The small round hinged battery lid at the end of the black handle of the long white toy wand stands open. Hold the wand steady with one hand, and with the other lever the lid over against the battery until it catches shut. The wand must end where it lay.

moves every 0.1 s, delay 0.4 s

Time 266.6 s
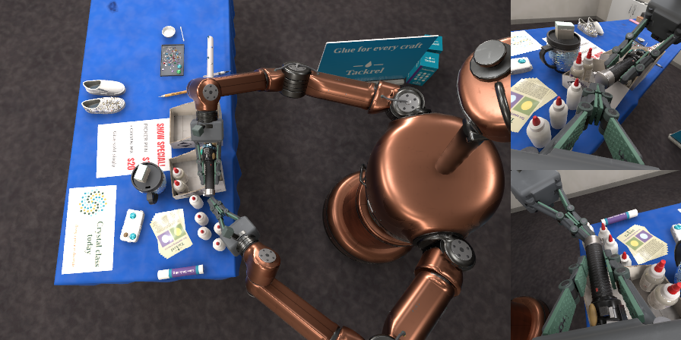C573 R465745325502558419400495495030e533745414 L467748304443541571578500562000e575714205

L501499499
L502498494
L506496487e510494492
L510494481e514489489
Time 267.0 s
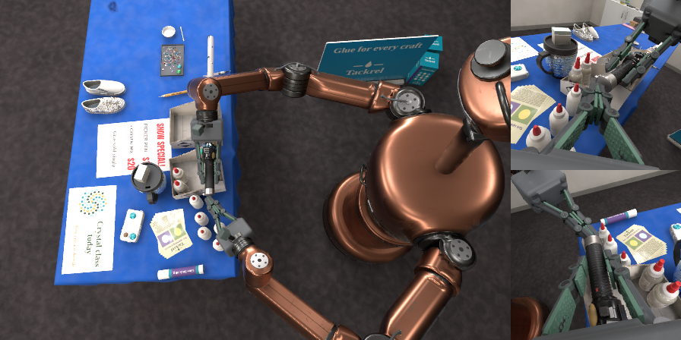C573 R464745325501558419400495495030e534745414 L466748305444539573580500560000e574715205

L511493481e515488489
L510493485e514492490
L506495491e508493495
Le503498497
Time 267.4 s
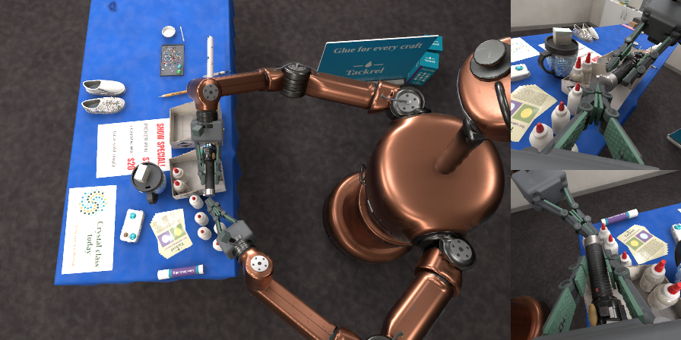C573 R465745325502558419400495494030e533745414 L468747302444539574580500560000e577713203

hold
hold
hold
hold
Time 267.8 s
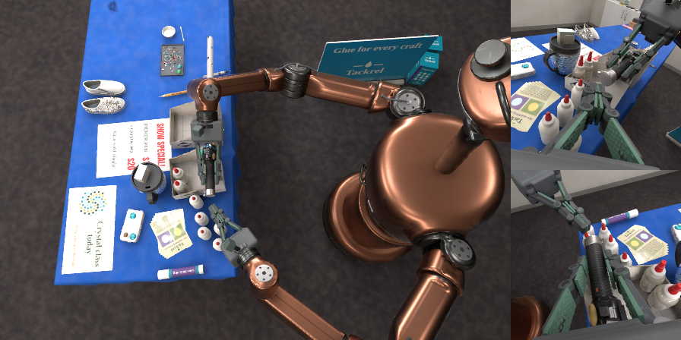C573 R465745324502558419400495494030e534745414 L470746298444539574580500560000e580711201

hold
R500500500501500500540 L503498498500500500540
R500500500501500500540 L505495496500500500540
R500500500501500500540 L510490491500500500540e512489494
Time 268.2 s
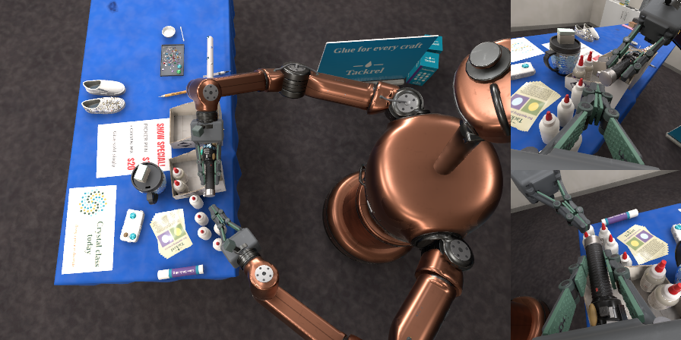C573 R465745324502558418400495494030e533746414 L470746298444539573580500560000e580711200

R501498500500500500540 L514486487500500500540e517487491
R502492503500500500540 L519483484500500500540e521486489
R502485506500500500540 L520483481500500500540
R504471511500500500540 L520483480500500500540
